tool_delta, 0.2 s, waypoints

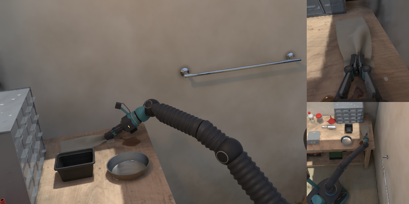R -262 685 1329, -88 47 -7, -7 0 100, 3. Camera 1584, -3 38 93, 100 9 0

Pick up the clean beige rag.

R481494469500499500498
